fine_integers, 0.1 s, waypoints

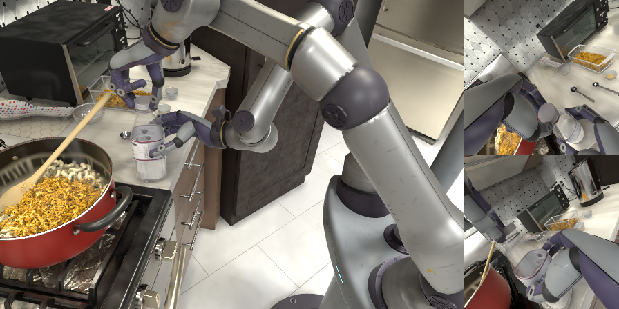R 592 -103 94, 88 33 -35, 35 -94 0, 62, tips 17 9 137, 26 88 138, 6 87 137, -15 84 134. L 601 -93 205, 0 0 -100, -95 30 0, 31, tips 17 -26 137, 25 -77 138, 5 -70 137, -11 -28 70. Camera 432 522 579, -3 -77 -64, -100 0 6
59174,-10308,9426,-23869,-4385,-16556,6212,1727,901,13670,2586,8820,13773,550,8705,13740,-1475,8418,13430,60070,-9300,20541,-18592,25320,40,3066,1706,-2621,13702,2477,-7686,13811,550,-6987,13705,-1102,-2791,7047

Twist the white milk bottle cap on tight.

59202,-10273,9408,-23869,-4411,-16566,4767,1627,2001,13670,2684,8109,13685,450,8131,13676,-1581,8274,13407,60046,-9325,20509,-18588,25323,38,1533,1903,-4622,13102,2375,-6060,13395,550,-6789,13605,-1100,-2791,7031
